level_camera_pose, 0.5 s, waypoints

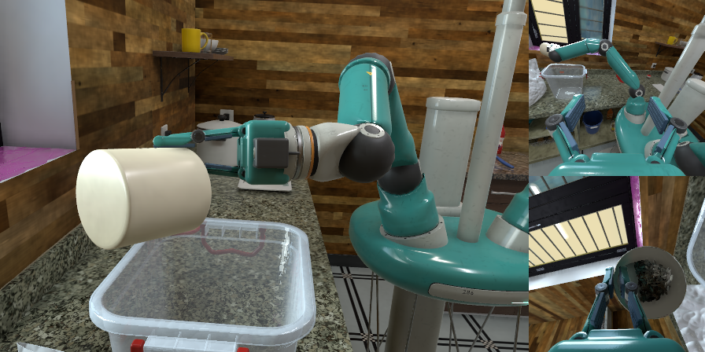R -102 100 437, -98 0 -18, 4 98 -20, 8. L 645 11 656, -93 10 35, 34 -12 93, 96. Camera 1324, 1 27 96, 100 -5 0
R474525359402500482504598480008 L661503414407510535534488593096

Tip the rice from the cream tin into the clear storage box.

R477525363402485485492592463000
